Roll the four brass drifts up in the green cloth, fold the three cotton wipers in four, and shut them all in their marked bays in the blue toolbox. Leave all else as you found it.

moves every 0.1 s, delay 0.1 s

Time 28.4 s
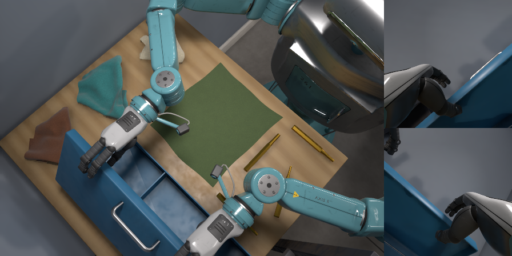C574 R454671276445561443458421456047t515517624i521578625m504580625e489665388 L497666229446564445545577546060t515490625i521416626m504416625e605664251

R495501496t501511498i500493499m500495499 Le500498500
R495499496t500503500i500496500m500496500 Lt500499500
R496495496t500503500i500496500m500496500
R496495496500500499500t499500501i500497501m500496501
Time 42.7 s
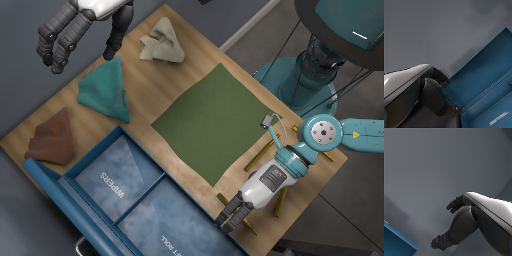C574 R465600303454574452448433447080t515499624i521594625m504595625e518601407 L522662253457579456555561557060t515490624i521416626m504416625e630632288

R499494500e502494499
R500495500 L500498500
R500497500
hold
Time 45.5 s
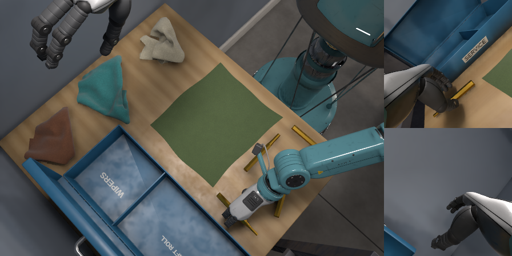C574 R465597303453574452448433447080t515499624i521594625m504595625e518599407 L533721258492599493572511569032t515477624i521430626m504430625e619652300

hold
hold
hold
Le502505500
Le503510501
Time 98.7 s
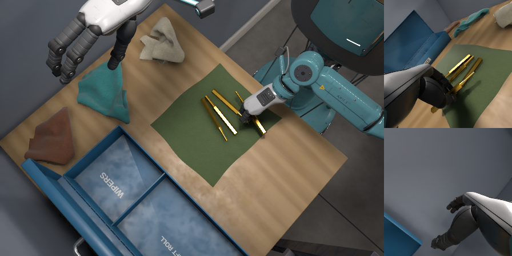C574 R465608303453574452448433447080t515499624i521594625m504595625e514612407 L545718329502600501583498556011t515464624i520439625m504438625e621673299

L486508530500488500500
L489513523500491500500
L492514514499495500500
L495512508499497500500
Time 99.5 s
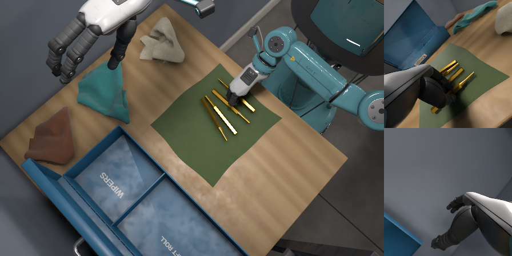C574 R465608303453574452448433447080t515499624i521594625m504595625e514612407 L538726342501600501572498570011t515464624i520439625m504439625e612678312

L497502496
L496501496
L496501496t502483494i500511496
L496501496
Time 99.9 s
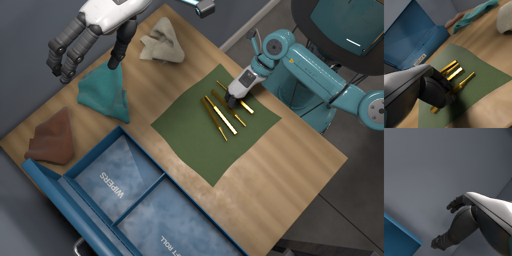C574 R465608303453574452448433447080t515499624i521594625m504595625e514612407 L537727340502600501572498570011t515464624i520439625m504439625e612677312

L495501495
L495501495
L496501496
L497501497
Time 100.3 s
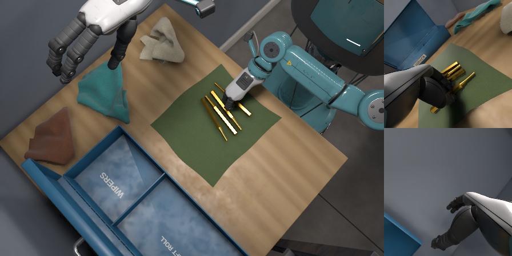C574 R465608303453574452448433447080t515499624i521594625m504595625e514612407 L535727339502600501572498570011t515464624i521439625m504439625e612677312

L498501498
hold
hold
hold
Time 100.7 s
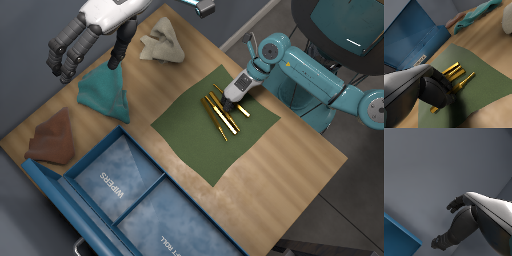C574 R465608303453574452448433447080t515499624i521594625m504595625e514612407 L534727338502600501572498570011t515464624i521439625m504439625e612677312

L500500500t502484494i500510497
L501499500t501491497i500506498m500503499
Lt500502500i500499500m500498500
L501499501t500506500i500497500m500497500
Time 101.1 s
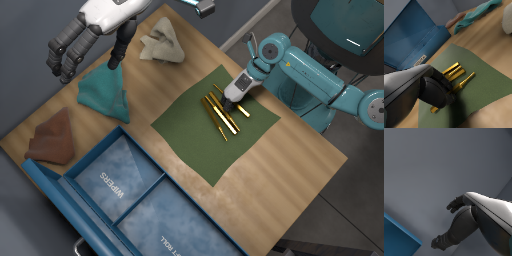C574 R465609303454574452448433447080t515499624i521594625m504595625e514612407 L534727338502600501572498570011t515465624i521439625m504438625e612677312

L501497501t500507500i500496500m500497500
L500496501
L500493500e498494498
L501490500t500503500i500497500m500497500e498492496
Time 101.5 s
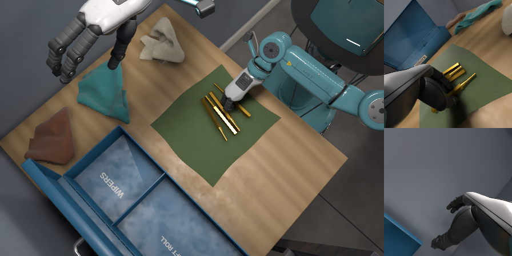C574 R465608303453574452448433447080t515499624i521594625m504595625e514612407 L534725338502600501572498570022t515472624i521435625m504435625e611676312

L504488498501501500500t500504500i500496500m500496500
L509487495501503500500t500503500i500497500
L516486491500505500500t500506500i500494500m500494500
L522486488500507500500
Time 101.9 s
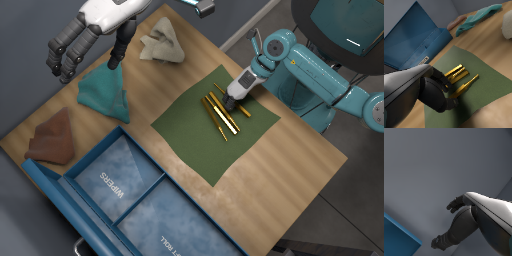C574 R465609303454574452448433447080t515499624i521594625m504595625e514612407 L537720337501600501574498567029t515475624i521431625m504432625e614674307

L527490486500509499500
L529495485500510499500
L530499485500510500500
L530500485500509500500e533496476
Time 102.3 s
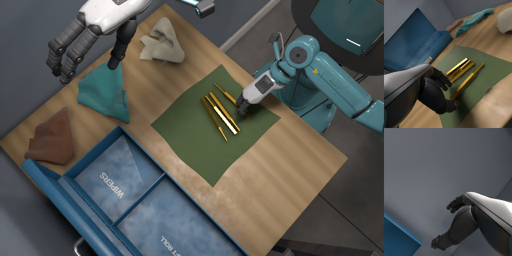C574 R465608303454574452448433447080t515499624i521594625m504595625e514612407 L549716331501600501582498557037t515479624i521427625m504427625e626673296

L528500487500509499500
L523499488501508499500
L518500491501506499500
L512500494500504500500
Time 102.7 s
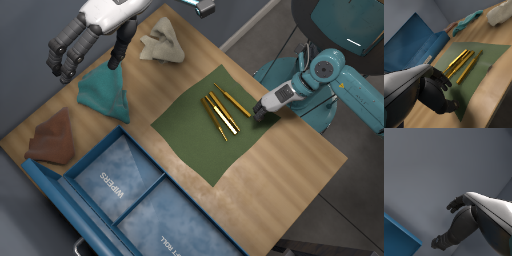C574 R465608303454574452448433447080t515499624i521594625m504595625e514612407 L560716325502600501589498546037t515479624i521427625m504427625e638671288

L506500498
L502500499
hold
hold
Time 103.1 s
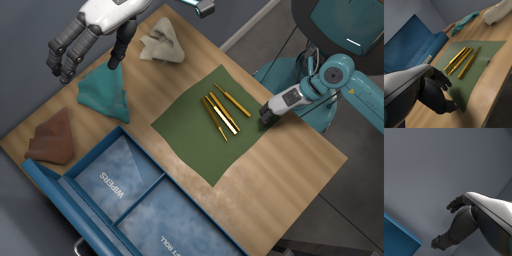C574 R465608303454574452448433447080t515499624i521594625m504595625e514612407 L562716324502600501590498544037t515479624i521427625m504427625e640671287

L500501500
R500497500
R500493500e501495500 L500501500e501495501
R501488501e502491500 L500501500e503491503
R501485501e503487500 Le504490505
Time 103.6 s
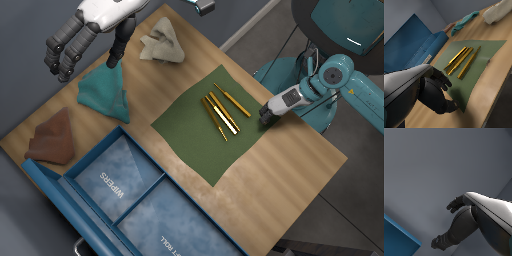C574 R465606303453574452448433447080t515499624i521594625m504595625e515610407 L562716324502600501590498544037t515479624i521427625m504427625e641669288

R501483501e504484499 Le505490506
R500482500e505482499 Le505488506
R500481499e505481498 Le505487507
R500482499e505481498 Le504487507
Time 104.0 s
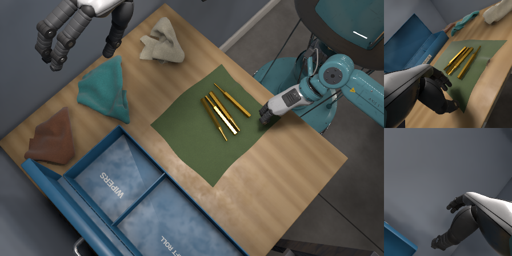C574 R465598303454574452448433447080t515499624i521594625m504595625e517603406 L562716324502600501590498544037t515479624i521427625m504427625e643664291

R500482500e505482499 L500500500e504488506
R499485500e504485499 Le503490506
R499488499e503487499 Le503491505
R500491499e503490499 L500499500
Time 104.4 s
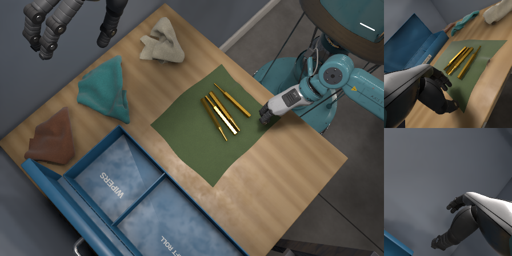C574 R465591303454574452448433447080t515499624i521594625m504595625e519596406 L562716324502600501590498544037t515479624i521427625m504427625e644659293

R500495500e501494498
R499498500
hold
R500500500
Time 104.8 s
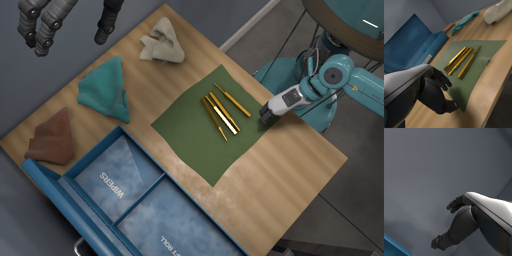C574 R465590303454574452448433447080t515499624i521594625m504595625e519594405 L562717324502600501590498544037t515479624i521427625m504427625e644658294

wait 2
R500500499
R504503496498498497500
R511508490494495492500
R520514483489492485500e496509500
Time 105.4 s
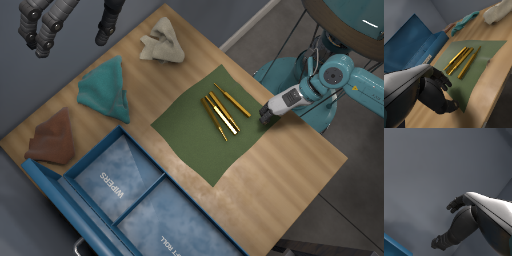C574 R466591302457575449447434447080t515499624i521594625m504595625e519596405 L562716324502600501590498544037t515479624i521427625m504427625e644658294

R530518477484488477500e495511501
R540520474480485469500e494514503
R549518474476484461500e492520502
R554513478474483452500e491525502
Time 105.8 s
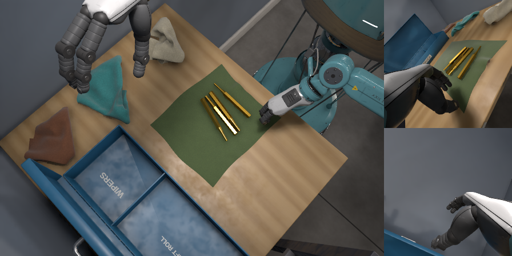C574 R482598291496568427432444452080t515499624i521594625m504595625e516602406 L562716324502600501590498544037t515479624i521427625m504427625e644658294

R554506485472482444500e491526505
R548499493471483437500e492527508
R538494502472483430500e492531508
R524490511472484424500e492532509
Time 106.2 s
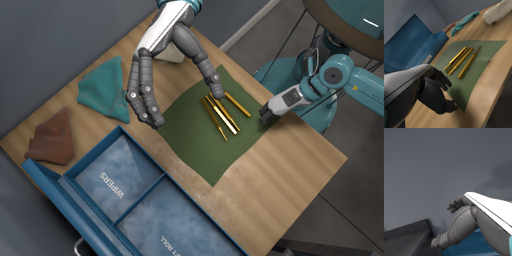C574 R506597285552510415416491447080t515499624i521594625m504595625e513613408 L562716324502600501590498544037t515479624i521427625m504427625e644658294

R506490519474485420500e494535511
R489496525475487419500e495535512
R476509528476488419500e496534513
R465522528477491421500e498532513
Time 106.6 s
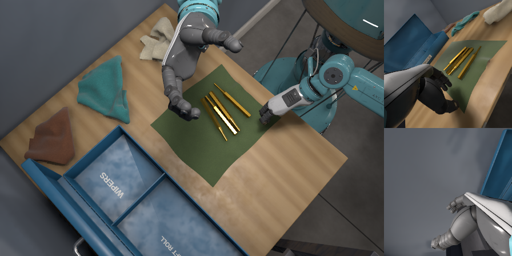C574 R505592294525425439457548424080t515499624i521594625m504595625e511627413 L562716324502600501590498544037t515479624i521427625m504427625e644659294

R461535529478493424500e499529514
R463547529479496428500e501528513
R467555528481499434500e501524514
R475559525484502442500e502521512
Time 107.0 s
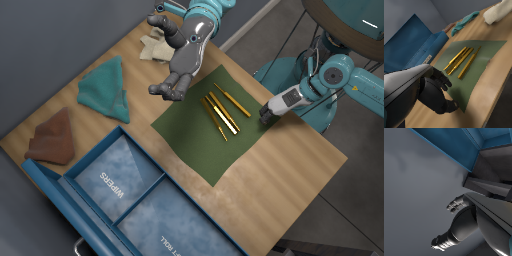C574 R486608308439429464516534407080t515499624i521594625m504595625e511639420 L562716324502600501590498544037t515479624i521427625m504427625e644658294

R483557523486504450500e502518511
R490551520488505458500e502515509
R495543517491505467500e502511508
R498532514494505476500e502508506
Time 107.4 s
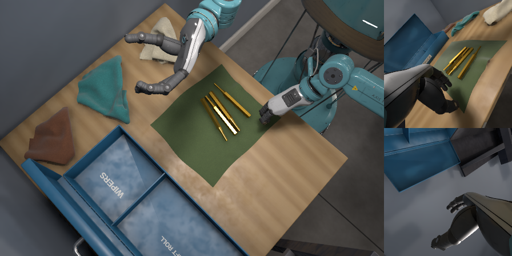C574 R478633318405480478523500403080t515499624i521594625m504595625e512645424 L562716324502600501590498544037t515479624i521427625m504427625e644658294

R500520509497503485500e501505504
R500510504499501493500
hold
hold
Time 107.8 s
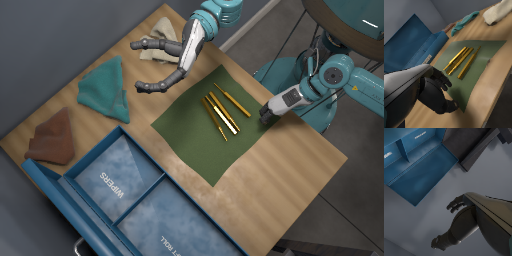C574 R477642321402498482518492402080t515499624i521594625m504595625e512647425 L562716324502600501590498544037t515479624i521427625m504427625e644658294

hold
Re503507498
Re506515498
Re509521497
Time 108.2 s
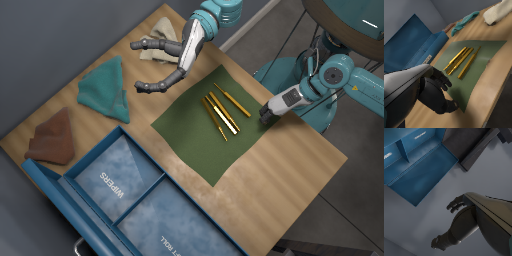C574 R477642321402498482518492402080t515499624i521594625m504595625e513650425 L562716324502600501590498544037t515479624i521427625m504427625e644658294

Re511523496
Re513523495
Re514522495
hold
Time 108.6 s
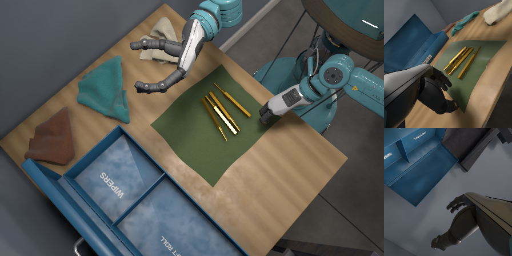C574 R477641321402498482518492402080t515499624i521594625m504595625e518659423 L562716324502600501590498544037t515479624i521427625m504427625e644658294

hold
hold
R502504502500501497500t500502500i500498500m500499500
R505509504501503493500t500508501i500495501m500497500
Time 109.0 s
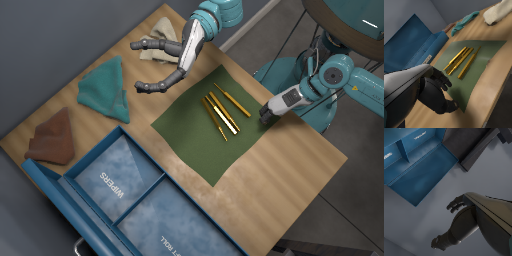C574 R478642322402499482518492402080t515500624i521594625m504595625e519660423 L562716324502600501590498544037t515479624i521427625m504427625e644658294

R507515506502504489500t500502500i500499500m500499500
R508520508503505487500t500511501i500493501m500496500
R510522509503505486500t500499499i500500499m500498500
R510521509502505485500t500502500i500497500m500495500
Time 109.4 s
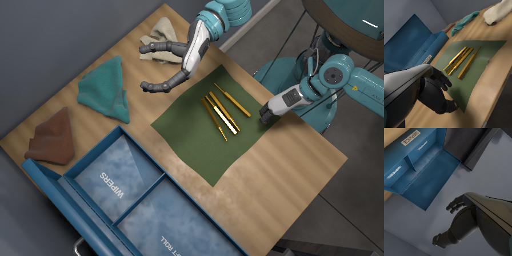C574 R481651325402517489510493401068t515507625i521589626m504591625e520662423 L562716324502600501590498544037t515479624i521427625m504427625e644658294

R510521509502505485500t500500499i500498499m500496500
R510521510502506485500t500505500i500496500m500497500
R510521510501506485500t500500499i500499500m500498500
R510521510501506485500t500501500i500499500
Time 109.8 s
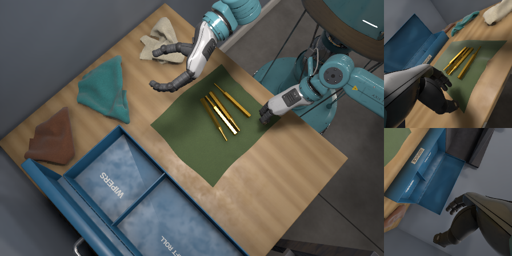C574 R486660329408539497501494400063t515509624i521586625m504587625e523665422 L562716324502600501590498544037t515479624i521427625m504427625e644658294

R510521511501506485500t500509500i500493500m500496500
R511520511500505485500t500503500i500498500m500498500
R511521511500505485500m500499500
R511521512500506485500t500509499i500494499m500495499
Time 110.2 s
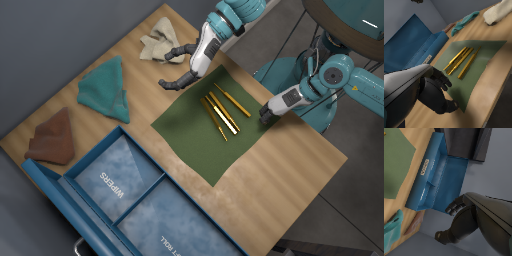C574 R491670334419558504492495400057t515512624i521584625m504585625e525669422 L562716324502600501590498544037t515479624i521427625m504427625e644658294

R511521512499506485500t500501500i500498500m500498500
R511521512499506485500t500503500i500498500
R511521512499506485500t501512499i500492500m500495500
R511520512498506486500t500501500i500497500m500495500
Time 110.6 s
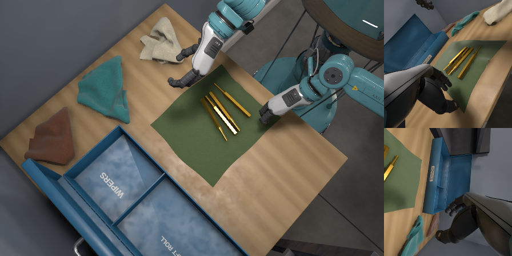C574 R496680340434575509482496402049t515517624i521579625m504582625e528673424 L562716324502600501590498544037t515479624i521427625m504427625e644658294

R512520513498506486500t500505500i500495500m500497500
R513521513498506485500t499495500i500501500m500498500
R513521513497506485500t500497500
R514521513497507486500t500498500i501500500m500497500
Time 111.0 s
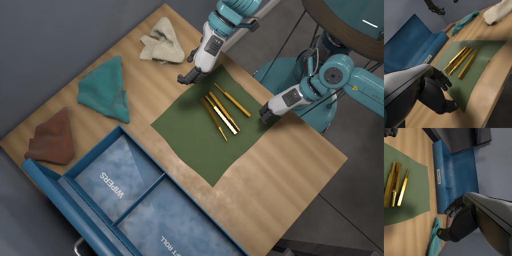C574 R502689345452587511473497404043t515519624i521576625m504578625e532677428 L562716324502600501590498544037t515479624i521427625m504427625e644658294

R514521514497507486500i500499500m500498500
R515521514496506486500t500501500m500498500
R515521514496506486500t500503500i499498500
R515521514496506486500t500508499i500495499m500498499
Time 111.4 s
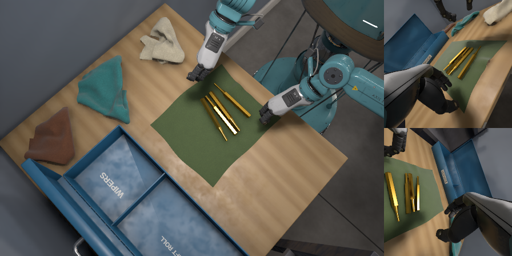C574 R509698351472596510463499407041t515519624i521575625m504575625e537682434 L562716324502600501590498544037t515479624i521427625m504427625e644658294

R516521514496506486500t500501500i500499500m500499500
R516520515495507487500t500506499i500495499m500497499
R515518514495506488500t500497501i500501501m500499501
R513516512496505490500
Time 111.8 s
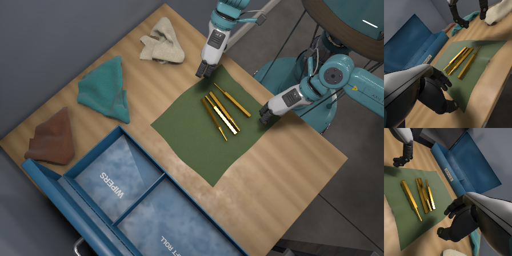C574 R517707357492600504455500411033t515524624i521571625m504573625e544687442 L562716324502600501590498544037t515479624i521427625m504427625e644658294

R510513509497504492500
R507509506498503495500i500501500
R504504503499501497500
hold
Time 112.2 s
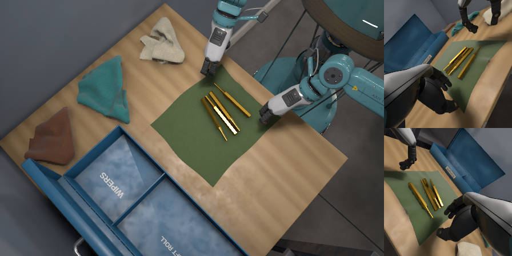C574 R521711360501600501451501413038t515520625i521573626m504573626e548688446 L562716324502600501590498544037t515479624i521427625m504427625e644658294

R500500500500500500500
hold
Rt500501500i500499500m500499500 Lt500499500i500501500
R501503501500502500500 L500502500t500497500i500502500m500501500
R502506503500505500500t500502500i500498500m500498500 L499504500t500499500i500501500m500502500
R505510505500508500500t500505499i500497499 L499507499500499500500t500498500i500501500m500501500
